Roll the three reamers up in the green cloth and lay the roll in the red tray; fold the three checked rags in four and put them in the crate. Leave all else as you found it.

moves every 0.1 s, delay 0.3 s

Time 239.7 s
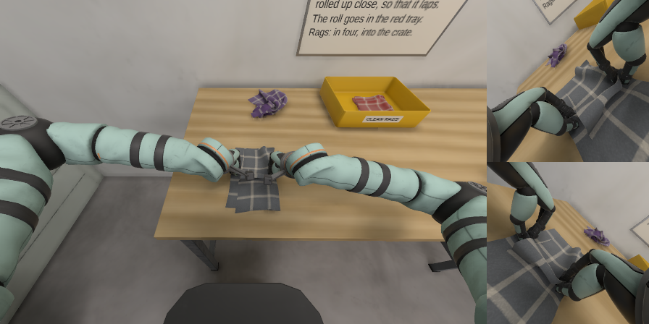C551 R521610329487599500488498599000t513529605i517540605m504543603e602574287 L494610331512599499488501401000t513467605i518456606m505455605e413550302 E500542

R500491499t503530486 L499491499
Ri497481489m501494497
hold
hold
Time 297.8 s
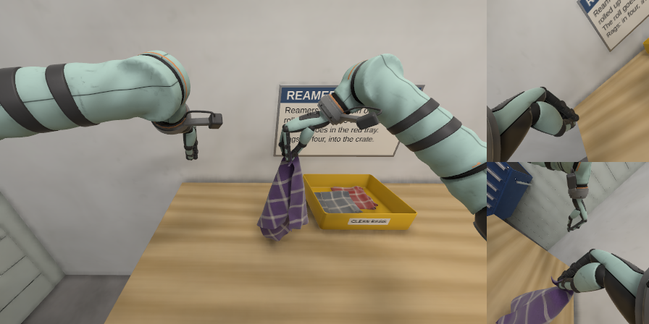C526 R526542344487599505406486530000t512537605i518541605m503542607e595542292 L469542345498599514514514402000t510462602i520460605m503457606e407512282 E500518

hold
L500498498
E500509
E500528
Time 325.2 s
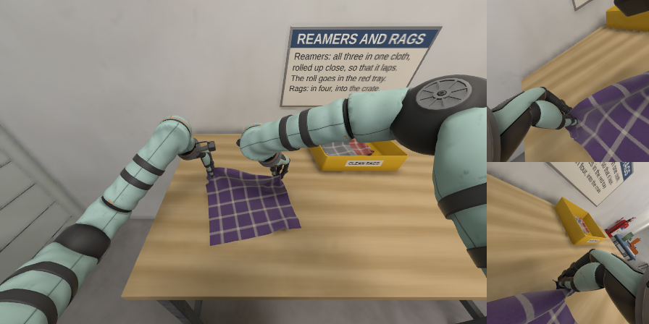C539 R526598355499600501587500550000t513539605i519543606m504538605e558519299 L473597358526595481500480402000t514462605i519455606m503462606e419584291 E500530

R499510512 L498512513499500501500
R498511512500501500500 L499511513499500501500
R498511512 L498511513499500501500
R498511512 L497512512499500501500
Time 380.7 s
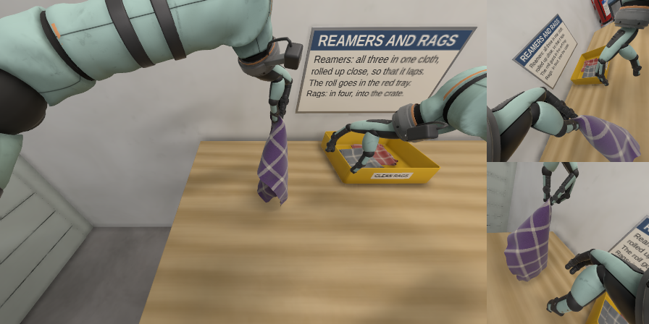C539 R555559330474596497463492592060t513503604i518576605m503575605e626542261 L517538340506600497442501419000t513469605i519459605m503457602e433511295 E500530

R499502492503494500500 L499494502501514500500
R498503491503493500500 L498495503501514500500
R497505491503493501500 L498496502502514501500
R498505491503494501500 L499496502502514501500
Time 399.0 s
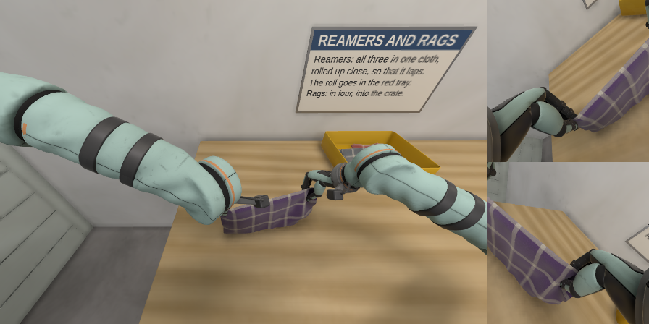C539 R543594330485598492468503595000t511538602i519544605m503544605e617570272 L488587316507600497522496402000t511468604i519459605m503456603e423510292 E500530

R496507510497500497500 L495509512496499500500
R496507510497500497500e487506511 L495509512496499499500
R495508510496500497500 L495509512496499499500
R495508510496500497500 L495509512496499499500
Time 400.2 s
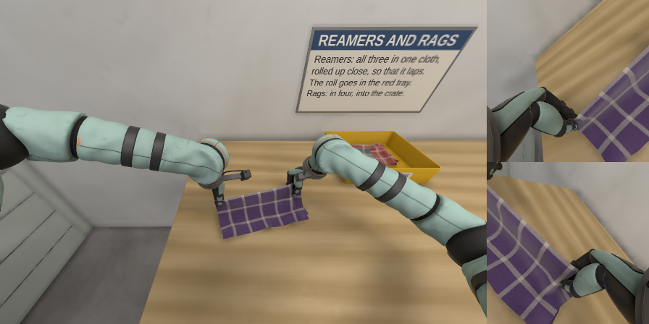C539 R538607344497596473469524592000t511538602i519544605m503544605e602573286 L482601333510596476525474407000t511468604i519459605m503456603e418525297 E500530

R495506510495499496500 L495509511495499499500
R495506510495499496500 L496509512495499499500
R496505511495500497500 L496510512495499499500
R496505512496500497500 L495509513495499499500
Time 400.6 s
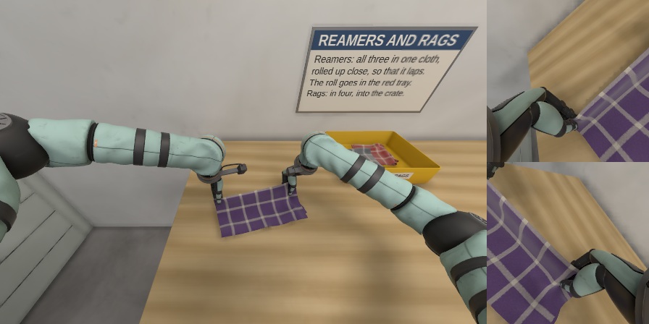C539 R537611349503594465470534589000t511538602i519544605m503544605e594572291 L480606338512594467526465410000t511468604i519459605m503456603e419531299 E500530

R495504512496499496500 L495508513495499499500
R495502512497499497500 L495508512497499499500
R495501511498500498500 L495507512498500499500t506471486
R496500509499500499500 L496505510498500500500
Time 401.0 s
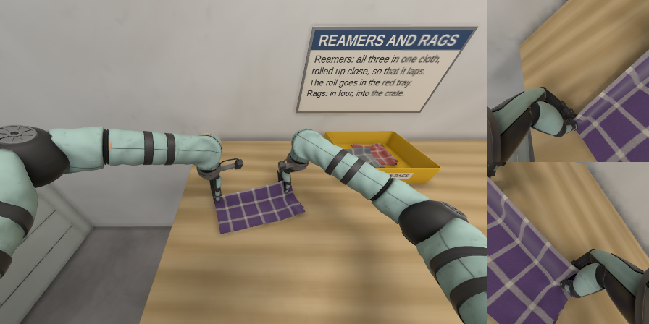C539 R535614354508590457471543586000t511538602i519544605m503544605e585571295 L478611344514590459527456414000t511468604i519459605m503456603e421537300 E500530

R497499506499500499500 L497502507
R499498502
hold
hold
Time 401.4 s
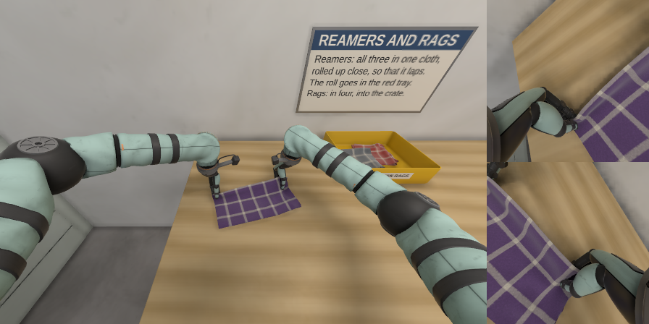C539 R533615358511588453472548583000t511538602i519544605m503544605e577569299 L477615349515588454527452417000t510468604i519459605m503455603e423541301 E500530

hold
hold
hold
R501499499
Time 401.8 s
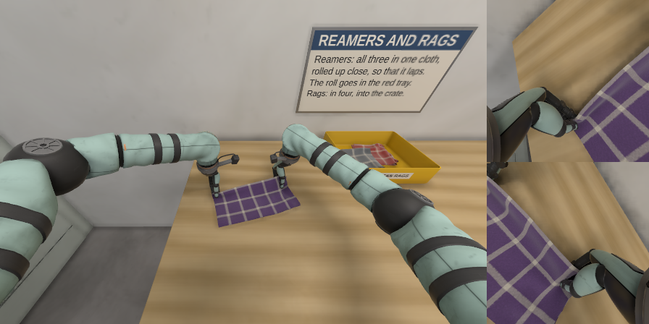C539 R533615360512587452473549583000t511538602i519544605m503544605e575568299 L476615351515588454527452417000t510468604i519459605m503455603e424542302 E500530

hold
R500498499
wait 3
R500498500t505521489i497482491m501491495 L500499500i496520489
R499497502t504513494i497489494m501496497 L499499501t504480491i497512494m501501499
R498497502t502496500i499504499m501506499 L499498501t503497498i499496499m500493501
R499497502t502484502i500514501m501511500 L499498501t502509500i499486501m500488502
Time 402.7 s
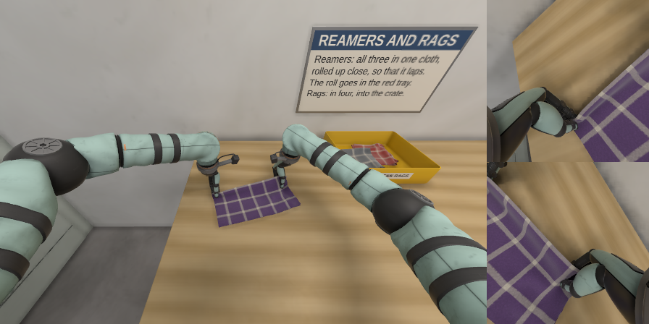C539 R533615360512587452473549583000t511538602i519544605m503544605e575568299 L476615351515588454527452417000t510468604i519459605m503455603e424542302 E500530

R499497502t503481503i501512500m500511500 L499497501t502512501i499484501m500489502
R499497501i500510500 L499497500t502513501i498485500
R499497501t500494500i500505499 L499497500t500506500i499493499
R499497502t500499500i500503500 L499498501
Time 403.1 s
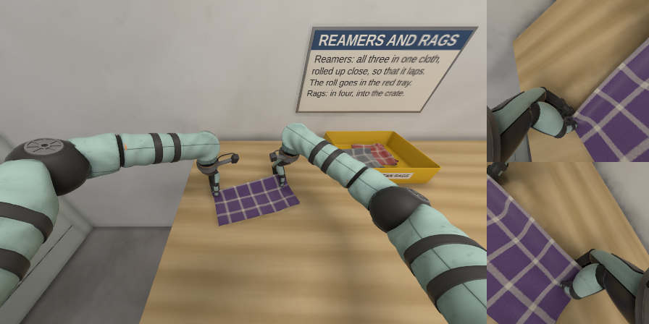C539 R533615361512587452473549583000t511537602i517547605m503549605e573568300 L476615352515588454527452417001t511467604i519457605m504451604e424542302 E500530

R499497502i500501500 L499498501i500499500
R498497501i500499500 L499497501i500500501
R499497500
Li500501500m500501500
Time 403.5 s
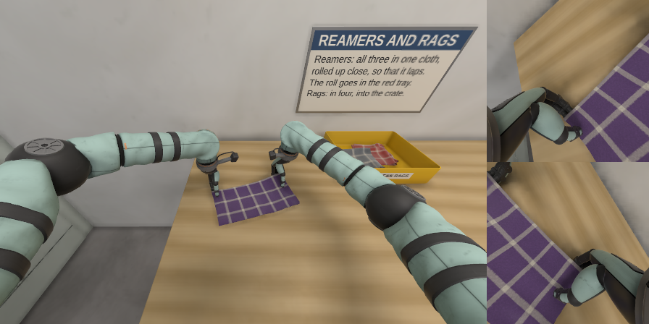C539 R532614363512587452473549583025t513521604i518558605m503558605e571567301 L476614352515588454527452417025t513479604i517442605m504442605e424542302 E500530

hold
hold
hold
hold
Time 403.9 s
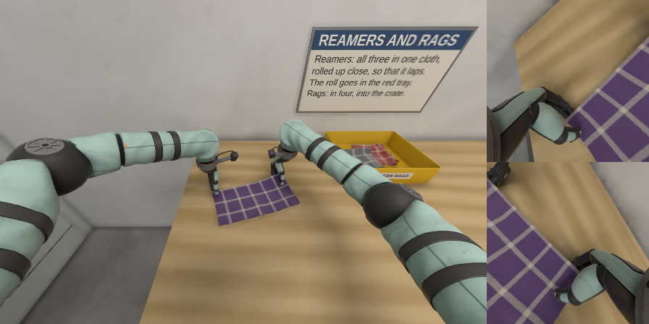C539 R532614364512587452473549583025t513521605i518558605m503558605e570566301 L475614353515588454527452417025t512480604i517442606m504442605e425542302 E500530

L501499499
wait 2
L500498498
hold
R500498498501500500500 L500498499
R498497502502500501500 L500495500
R497495508504500501500 L499492501502500500500
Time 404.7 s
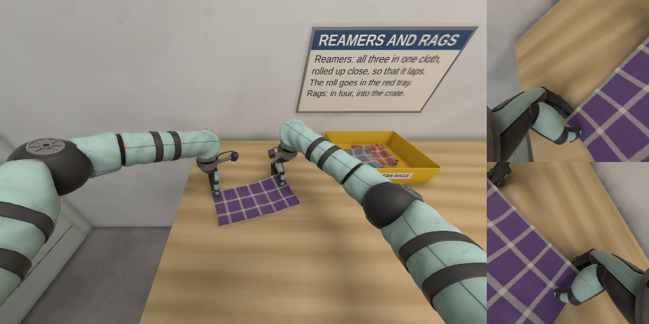C539 R532614364512587452473549583025t513521605i518558605m503558605e570566301 L476614353515588454527452417024t512480604i517442605m504443605e425542302 E500530

R496492510506500502500 L499489501504501501500
R496490510507500503500 L499487500505502501500
R498488505508502503500 L500486499506504500500
R500487500509504502500 L501486498506506500500
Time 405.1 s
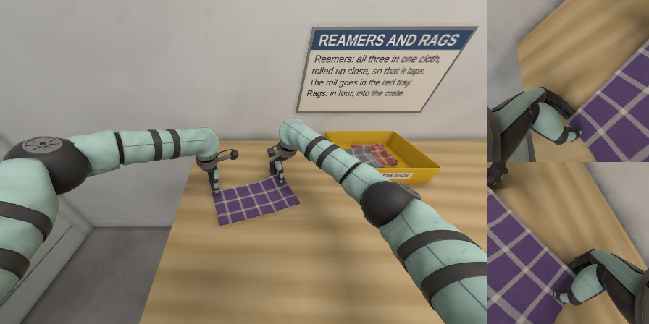C539 R531613367510589456472545585025t513521605i518558605m503558605e569566301 L475612354514589456527454416024t512480604i517442605m504443605e424541302 E500530

R501486498508506503500 L501485498507507500500
R502484496508507504500 L500485498507507500500
R503483494508507503500 L500485498507507499500
R502482492508507503500 L500486498507507499500
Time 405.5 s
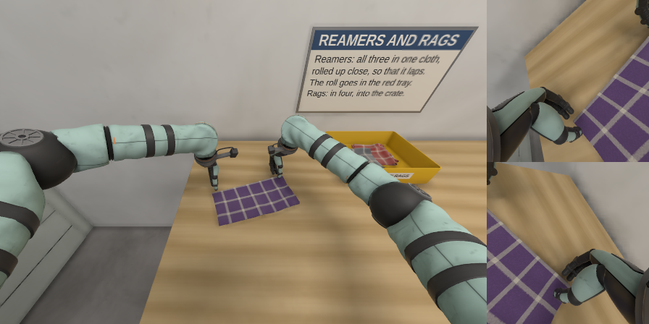C539 R530608370505594467474533591025t513521605i518558605m503558605e573565301 L476607354511592463521462410024t512480604i517442605m504443605e422538301 E500530

R502484492506506503500 L500489498505505500500
R502488493504504502500 L500491498504504500500
R502493496502502501500
hold
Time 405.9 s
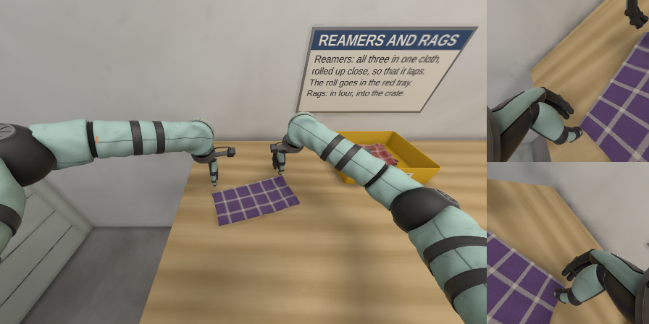C539 R531601368498598479483520596025t513521605i518558605m503558605e582566298 L475601354508596473511472405024t512480604i517442605m504443605e417534299 E500530

hold
hold
R499498494500503500500t500497500i500503500m500503500 L501497501501504500500t500503500i500496500m500496500
R499498489501506501500t500491500i500509500m500508500 L502497503502508499500t500509500i500491500m500491500
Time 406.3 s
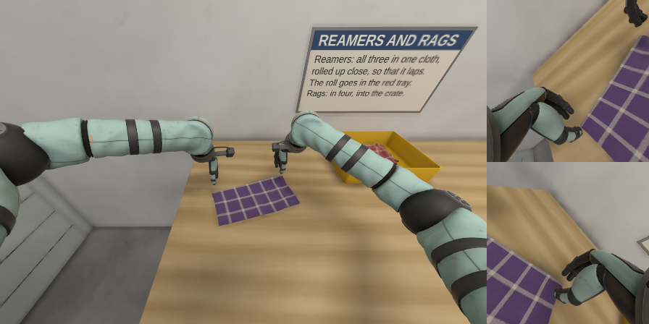C539 R531599367496598482485517597025t513521605i518558605m503558605e585565297 L476600354507597475509474404024t512480604i517442605m504443605e416533298 E500530

R500497486502509501500t500488500i500512500m500512500 L503497504502510499500t500512500i500488500m500487500
R499497485502510501500t500490500 L504497506502513499500
R498498485502511501500 L506497507503514498500
R498498485502511500500 L506498506503514498500
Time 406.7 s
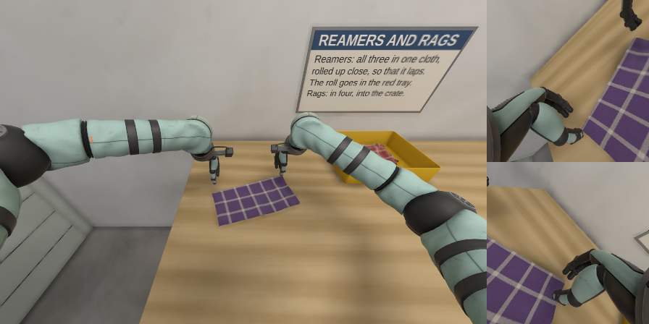C539 R531599364494598483492516598035t513516605i518563605m503563605e587566296 L476599355506597476501476403035t512485604i517436605m504437606e415534298 E500530

R497498484502511500500 L506498505503514499500
R497498485502511501500 L507498505503514498500
R496498486502511501500 L507498504503514498500
R496499487501511501500 L507498503503514498500
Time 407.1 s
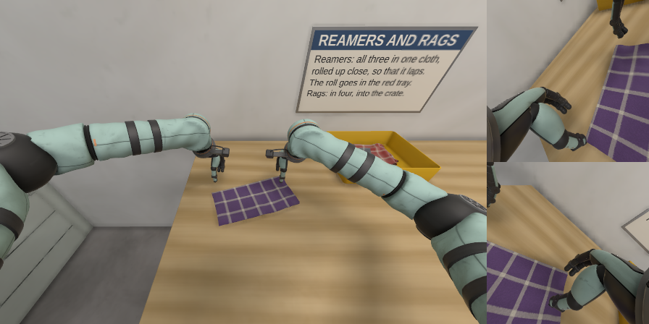C539 R530599358490599489508512599049t513508605i518570605m503571605e591566295 L479599359503598478479479404049t512492604i517430605m504429605e415538299 E500530

R495498487501510501500 L508498503503513498500
R495498488502510500500 L509498502503513498500
R496498489502511500500 L509498501503514498500
R495498489502511501500 L508499500503514499500
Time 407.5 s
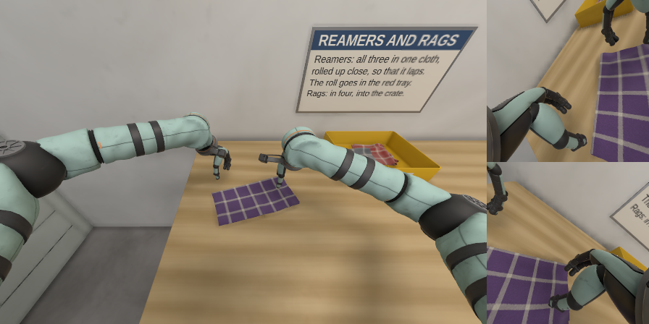C539 R528599352487599494525510596050t513508605i518570605m503571605e592565294 L482599361501598482458484410050t512492604i517430605m504429605e416542299 E500530

R494499490502511500500 L509499499502514498500
R493500490502511499500 L510500499502514498500
R492500490502511499500 L510500499502514498500
R492501491501511500500 L510501498501514497500
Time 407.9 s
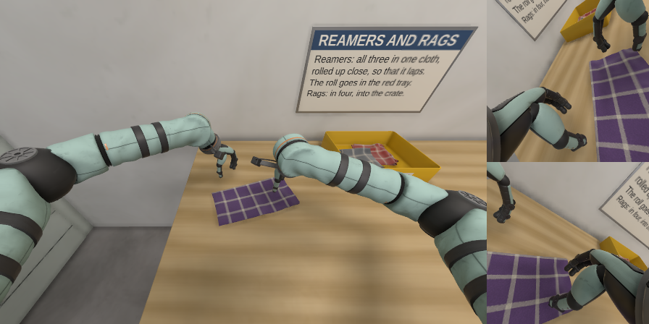C539 R526599348486599499541506591050t513508605i518570605m503571605e591564295 L486599362500599486440489421050t512492604i517430605m504429605e417545300 E500530

R492503491501511500500 L511502498501514497500
R491503491502511499500 L513503498501514498500
R489503492502511499500 L513504498501514498500
R485504491501510500500e480481509 L513504498501513498500
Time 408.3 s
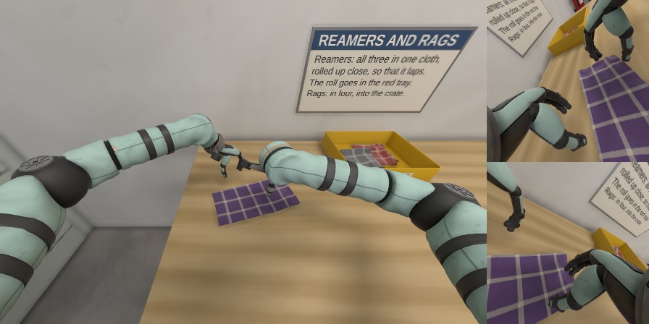C539 R523600345487599504556504583050t513508605i518570605m503571605e586562297 L491600363501599488423493436050t512492604i517430605m504429605e420550301 E500530

R479506487500506500500e473437511 L511504499501510498500
R490504492500506499500e463399504 L508503498501508499500
R499501497500507500500e454405493 L506501498501507499500
R500498499500507500500e445426483 L507502498501507499500
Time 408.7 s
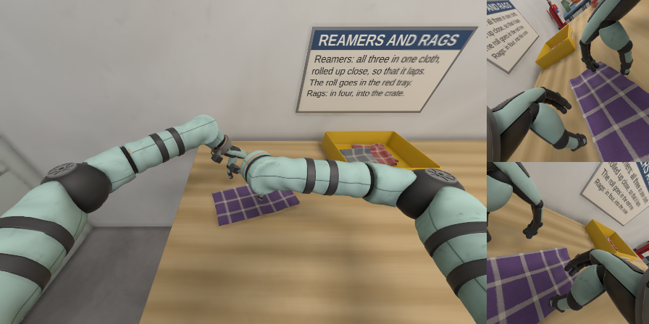C539 R518602342488599508567502574050t513508605i518570605m503571605e579557301 L496602362501599489413496451050t512492604i517430605m504429605e427555302 E500530

R497499498501509499500e433445478 L512504498501510498500
R493501498502511500500e433466477 L514505499501512498500
R491501497502509500500e450486483 L512504499501511498500
R493501497501506499500e468498490 L509503498501508499500
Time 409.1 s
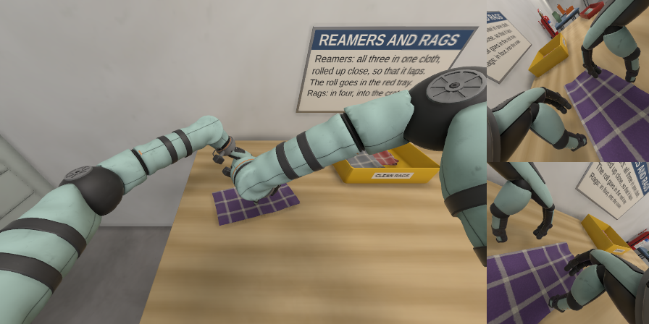C539 R515605339490599511575500566050t513508605i518570605m503571605e559517299 L500604362502599489407498464050t512492604i517430605m504429605e432557303 E500530

R497500498e486501496 L506501498
R500499498500501500500e495503500
hold
hold
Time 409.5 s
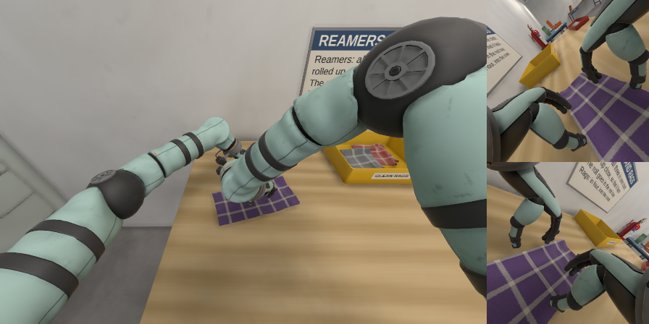C539 R512606339492599515583498556050t513508605i518570605m503571605e536508290 L505606363503599490402501478050t512492604i517430605m504429605e441560303 E500530

hold
hold
L500498498500501500500
L500498497
hold
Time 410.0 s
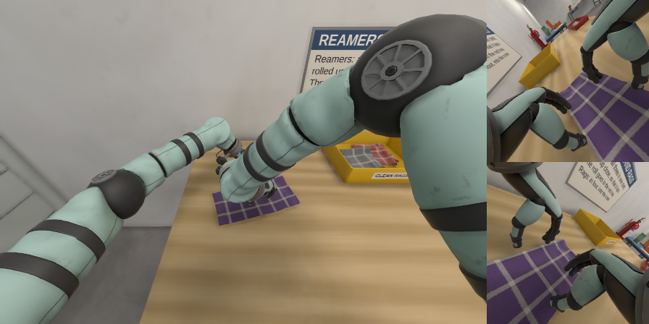C539 R512606339492599515583498556050t513508605i518570605m503571605e535507289 L505606363503599490402500478050t512492604i517430605m504429605e442560303 E500530

R500499499
hold
hold
R501501499 L500500498
R501503499 L500503498
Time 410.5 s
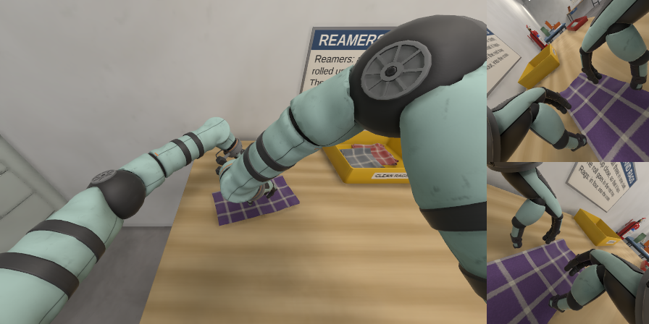C539 R511606339492599515583499556050t513508605i518570605m503571605e535507290 L505606362503599490402500479050t512492604i517430605m504429605e442560303 E500530

R501505500 L501505498
R501507500e494507502 L501506498
R501507499e491506500 L500507499500499500500
R501506498e493507501 L500507498
R500505499e496507502 L500508498
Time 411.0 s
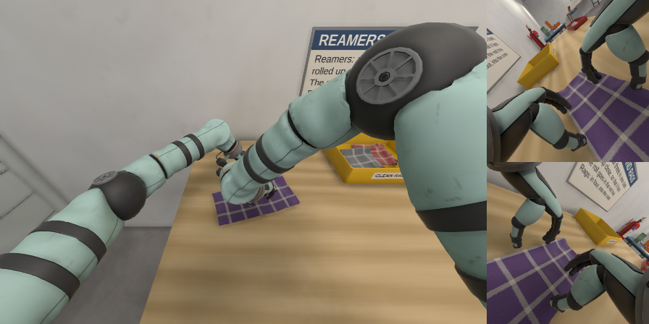C539 R512608339492599515583499556050t513508605i518570605m503571605e534509290 L505608362503599490402501479050t512492604i517430605m504429605e442561303 E500530

R500502499e498505502 L500507499
Re498503501 L501503498
hold
hold
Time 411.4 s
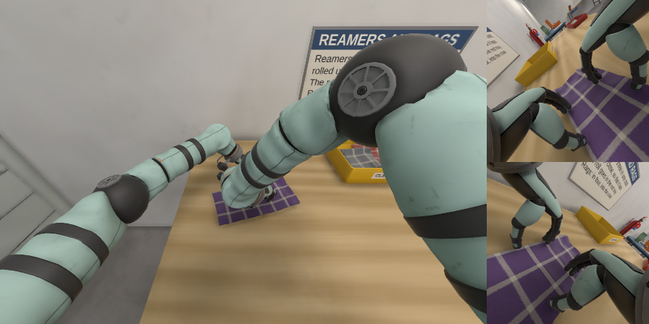C539 R512611339492599515583499556050t513508605i518570605m503571605e531510290 L505612362503599490402501478050t512492604i517430605m504429605e443563302 E500530

hold
Rt500504500i500497500m500497500 Lt500496500i500503500m500503500
Rt500506500i500494500m500495500 Lt500494500i500505500m500505500
Rt500506500 Li500505500m500505500
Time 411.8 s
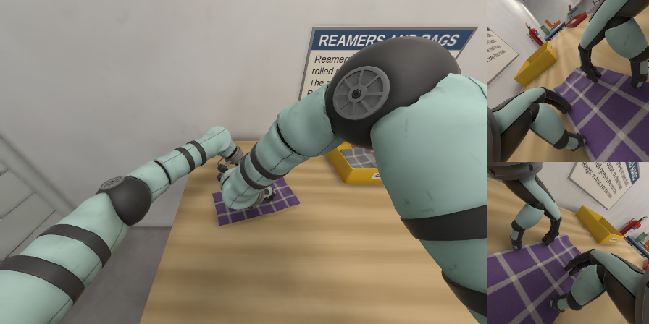C539 R512612339492599515583498556050t513508605i518570605m503571605e530511290 L506613362503599490402501478050t512492604i517430605m504429605e444564302 E500530

Rt500505500i500495500m500495500 Lt500495500i500505500m500505500
Rt500504500i500495500m500495500 Lt500496500i500505500m500505500
Rt500504500m500495500 Lt500496500i500505500m500505500
Rt500504500i500496500m500495500 Lt500497500i500505500m500505500
Rt500504500i500496500m500495500 Lt500496500i500505500m500505500
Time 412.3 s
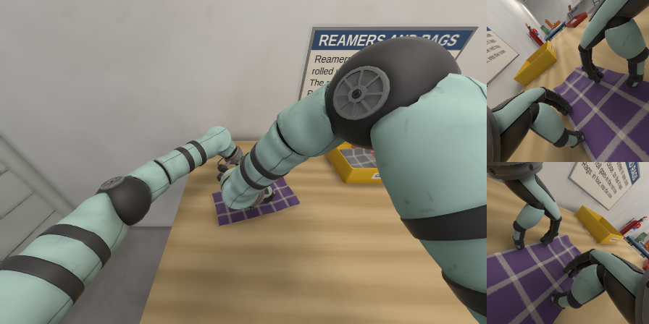C539 R512612339492599515583499556038t513514605i518564605m503566605e530511290 L506613362503599490402501478039t512486604i517435605m504434605e443563302 E500530

Rt500505500i500496500m500495500 Li500504500m500505500
Rt500505500i500496500m500495500 Lt500496500i500505500m500506500
Rt500505500i500496500m500495500 Lt500496500i500505500m500506500
Rt500505500i500496500m500495500 Lt500496500i500505500m500506500
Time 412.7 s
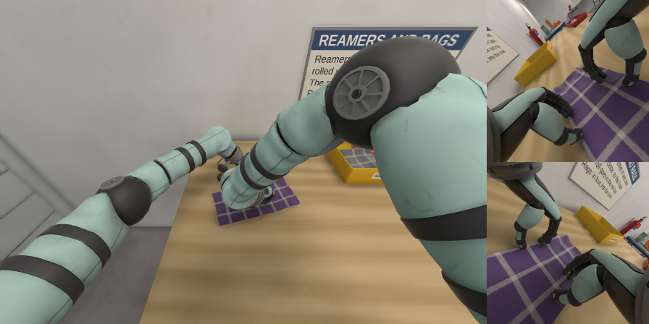C539 R512612339492599515583499556028t513519605i518559605m503559605e530511290 L506613362503599490402501478028t513482604i517441605m504441606e444563302 E500530

Rt500505500i500496500m500495500 Lt500496500i500505500m500506500
Rt500505500i500496500m500495500 Lt500496500i500505500m500506500
Rt500505500i500496500m500495500 Lt500496500i500505500m500506500
Rt500505500i500496500m500495500 Lt500496500i500505500m500506499
